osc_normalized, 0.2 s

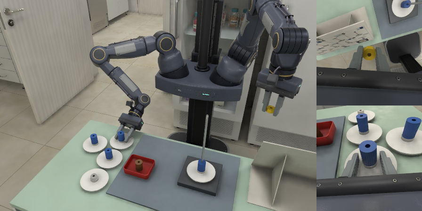R 502 -271 27, 92 -13 -37, -14 -99 0, 43. L 567 311 356, 0 0 -100, -43 -90 0, 25. Base. Camera 1296 189 824, -78 -27 -56, -32 95 -2

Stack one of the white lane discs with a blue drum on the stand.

[0.000, 0.000, 0.000, 0.000, 0.000, 0.000, 0.95, 0.000, 0.000, 0.000, 0.000, 0.000, 0.000, 1.00, 0.000, 0.000, 0.000]
